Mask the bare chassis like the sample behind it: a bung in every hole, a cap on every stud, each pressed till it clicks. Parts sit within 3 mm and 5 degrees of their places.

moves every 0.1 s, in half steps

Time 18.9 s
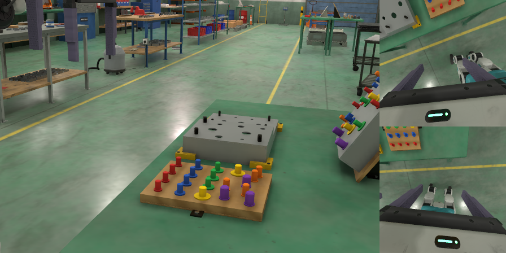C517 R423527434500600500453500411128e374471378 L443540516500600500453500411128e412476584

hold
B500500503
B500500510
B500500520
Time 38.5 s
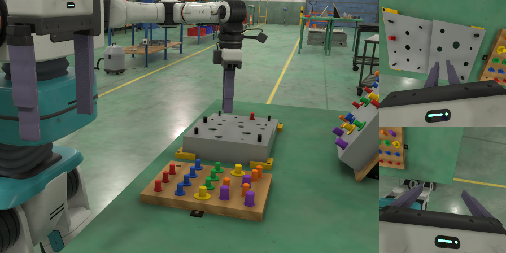C517 R455546397500600500472500404128e399503353 L528579543501600500502500400023e485516607

L446506405500516502500
L448508406498516502500
L447510408498514502500e547502450
L445512407500514502500
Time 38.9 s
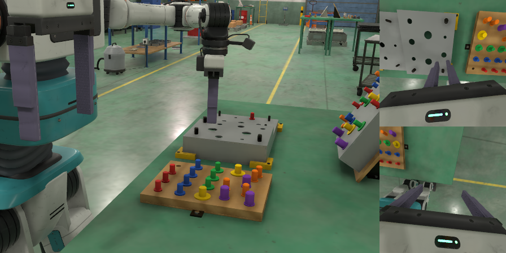C517 R455546397500600500472500404128e399503353 L516580522500600501490501400023e495517596

L446510405500514500500
L448514406498514500500
L447516408498514502500
L447518408498514502500
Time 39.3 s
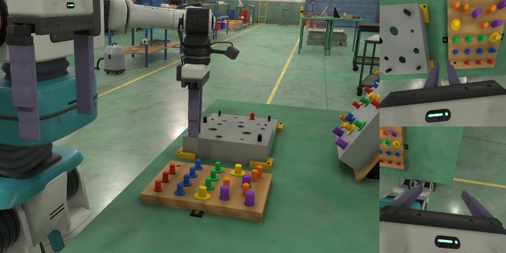C517 R455546397500600500472500404128e399503353 L504584501500600501480501402023e507520579

L449520410498514500500
L453522419500512500500
L459522429500510500500e518510422
L471522449
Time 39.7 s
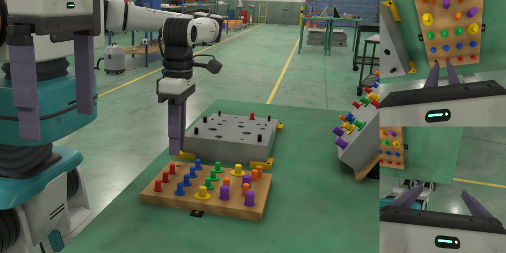C517 R455546397500600500472500404128e399503353 L494589484500600501471501404023e513523558

L484518468
L491512484498500502500
R500500500
hold
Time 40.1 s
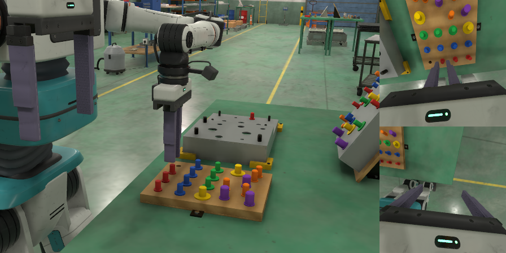C517 R455546397500600500472500404128e399503353 L493591481500600500472500404023e513524553

hold
L502520502
L502538502
L500534500
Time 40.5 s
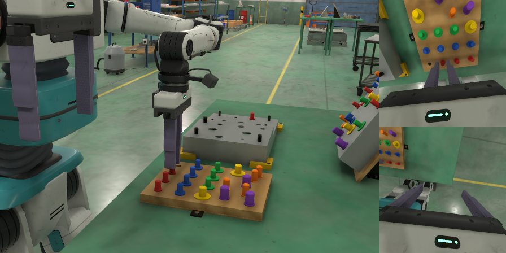C517 R455546397500600500472500404128e399503353 L493596482500600500472500404023e513527554

L500522500500500500477
L500512500
hold
L500502500
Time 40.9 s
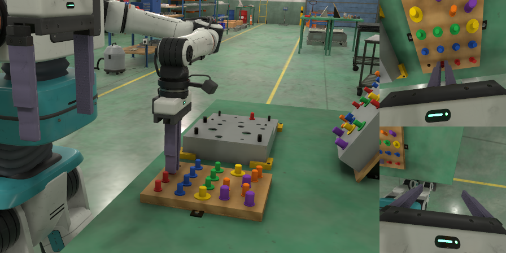C517 R455546397500600500472500404128e399503353 L493598482500600500472500404011e512528554

hold
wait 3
L500482500
L501460504
L510444522
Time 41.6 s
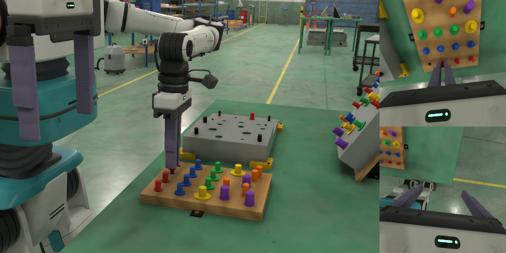C517 R455546397500600500472500404128e399503353 L493594482500600500472500404010e513526554

L520440545
L531446568500494500500
L538458585500488500500
L540470594502486500500
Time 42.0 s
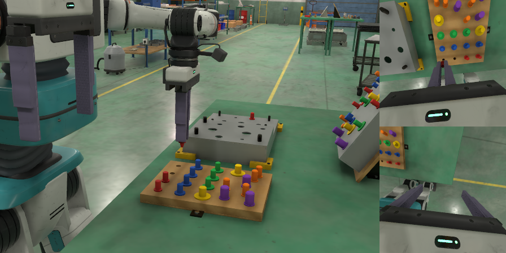C517 R455546397500600500472500404128e399503353 L499582496500600499476499403010e510520571

L540478596502486500500
L542484596502486500500
L542488596502486500500
L544492597502486500500
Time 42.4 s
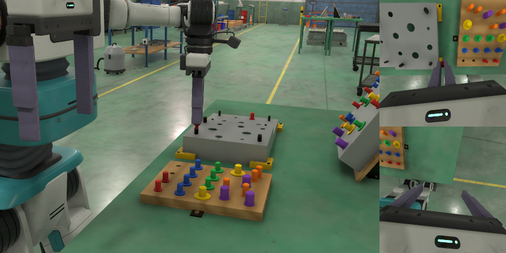C517 R455546397500600500472500404128e399503353 L508578517500600499487499401010e499517592

L543496599502486500500
L541496598500486500500
L543498599500486498500
L543502599502486498500
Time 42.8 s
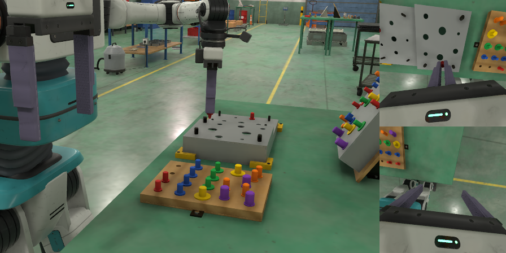C517 R455546397500600500472500404128e399503353 L518577539500600499497499400010e484516607

L543504599502486500500
L544504597502486500500
L544506597502484498500
L541508598502484498500
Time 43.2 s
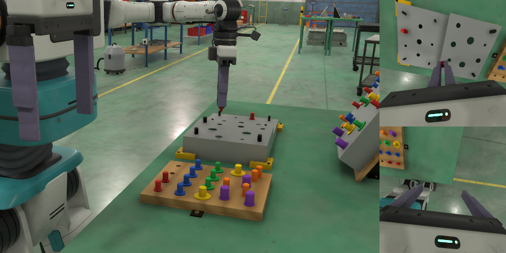C517 R455546397500600500472500404128e399503353 L527578561499600500509500400010e474515614

L541510598500486498500
L544514597500486498500
L542518594502486500500
L538522585502488500500
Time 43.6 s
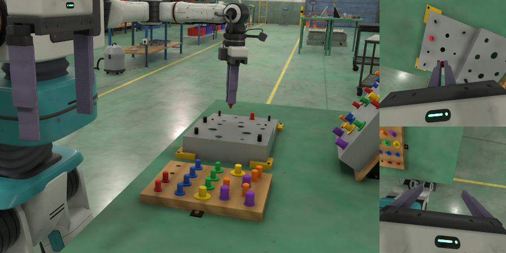C517 R455546397500600500472500404128e399503353 L536581583499600499520499402010e469515616

L532524574502492498500
L522526551
L513524529
L506516511
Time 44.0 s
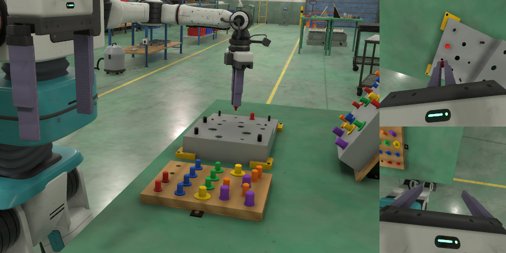C517 R455546397500600500472500404128e399503353 L541587595500600500523500403010e470516616

hold
hold
hold
L500512498
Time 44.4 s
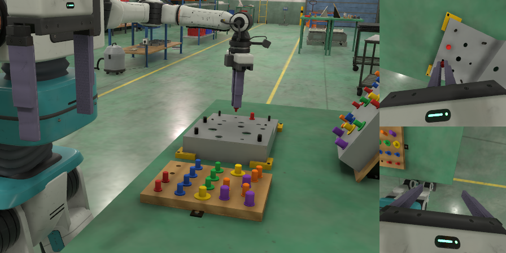C517 R455546397500600500472500404128e399503353 L542587595500600500523500403011e470516616

L500524498
L500526500
L500524500
L500524500
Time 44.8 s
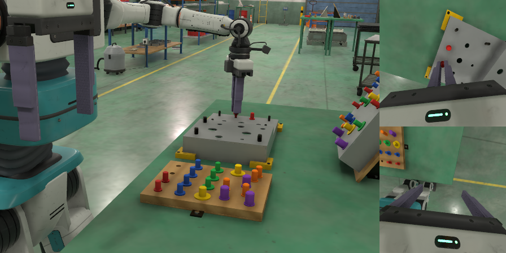C517 R455546397500600500472500404128e399503353 L542593595500600500523500403011e470516616

L500524500
L500528500
L500528500
L500524500
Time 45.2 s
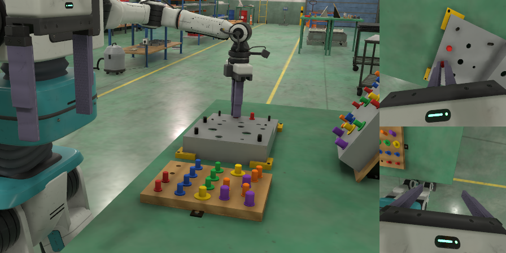C517 R455546397500600500472500404128e399503353 L542595595500600500523500403011e470517616

hold
hold
L500510500
L500502500500500502512
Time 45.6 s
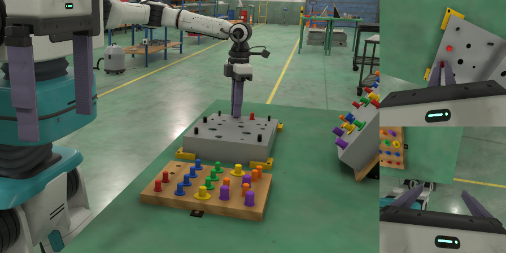C517 R455547397500600500472500404128e399503353 L542595595500600501523501403011e470517616

L500500500
hold
hold
hold
hold
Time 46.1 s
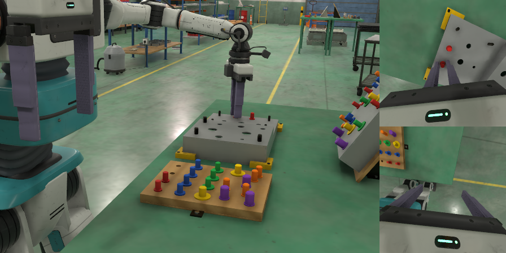C517 R455546397500600500472500404128e399503353 L542595595499600500523500403023e471517616

L500496500
L500482500
L499464496
L490448478
